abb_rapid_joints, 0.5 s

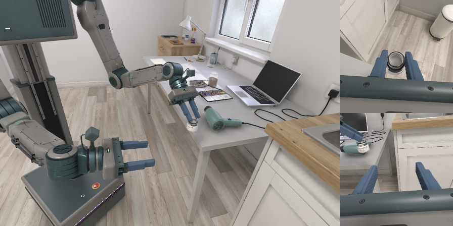R joints 18 -5 77 73 -56 100, 693 -20 159, 55 83 -13, 83 -55 1, 68. L joints 17 7 96 24 -65 161, 701 238 164, 72 -26 -64, -34 -94 0, 30. Torso joints 811. Camera 953 -298 528, -48 71 -52, 81 59 6
T_ROB_R: MoveAbsJ [18.1,-5.4,76.5,72.6,-56.4,100.1], vmax, fine, tool0;
T_ROB_R: g_MoveTo 68.4;
T_ROB_L: MoveAbsJ [17.2,7.5,95.8,23.8,-65.4,160.8], vmax, fine, tool0;
T_ROB_L: g_MoveTo 29.9;
Set_torso [810.8];

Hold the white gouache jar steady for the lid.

T_ROB_R: MoveAbsJ [29.9,-10.8,53.3,80.9,-57.3,84.6], vmax, fine, tool0;
T_ROB_L: MoveAbsJ [24.5,-6.7,88.4,10.0,-65.4,160.1], vmax, fine, tool0;
T_ROB_L: g_MoveTo 0.3;
